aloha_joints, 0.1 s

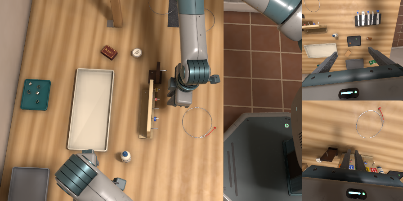R joints 105 37 -110 132 -101 76 -80, 500 -152 843, 21 -2 -98, 8 100 -1, 18. L joints 112 21 -100 62 109 -98 41, 729 169 1054, 0 0 -100, 0 100 0, 128. Torso joints 591. Camera 581 292 2162, -1 -32 -95, -100 2 0
[1.962, 0.367, -1.743, 1.090, 1.905, -1.714, 0.716, 1.00, 1.840, 0.638, -1.926, 2.298, -1.757, 1.325, -1.390, 0.14, 0.591]

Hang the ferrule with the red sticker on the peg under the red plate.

[1.962, 0.366, -1.743, 1.089, 1.905, -1.714, 0.715, 1.00, 1.832, 0.638, -1.929, 2.278, -1.763, 1.318, -1.407, 0.14, 0.591]
